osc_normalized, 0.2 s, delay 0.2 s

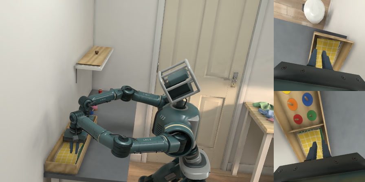R 585 20 888, 7 1 -100, -100 0 -7, 17. L 584 210 890, 8 0 -100, 100 1 8, 17. Base. Camera 256 1441 1752, 2 -93 -36, -100 -5 9

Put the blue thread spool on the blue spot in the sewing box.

[-0.007, -0.049, 0.000, -0.013, -0.019, 0.064, 0.69, -0.035, 0.019, 0.006, 0.000, 0.000, 0.000, 0.69, 0.000, 0.000, 0.000]
